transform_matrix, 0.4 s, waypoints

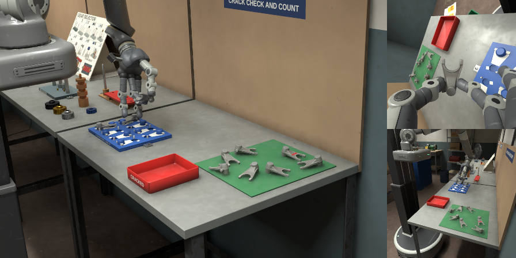R 461 198 153, -6 -77 -63, -37 61 -70, 18, tips 0 -22 175, 30 95 176, 0 19 178, -30 95 176. Base. Camera -252 -1370 652, 46 82 -34, 86 -50 -5
matrix: -0.928 -0.367 -0.065 0.461 -0.187 0.607 -0.773 0.198 0.323 -0.705 -0.631 0.153; gripper: 0.018; thumb: 0.000 -0.022 0.175; index: 0.030 0.095 0.176; middle: 0.000 0.019 0.178; ring: -0.030 0.095 0.176
base: 0.000 0.000 0.000

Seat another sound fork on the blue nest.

matrix: -0.971 -0.214 -0.106 0.419 -0.152 0.896 -0.418 0.271 0.184 -0.390 -0.902 0.113; gripper: 0.004; thumb: 0.000 -0.014 0.173; index: 0.030 0.095 0.177; middle: 0.000 0.006 0.173
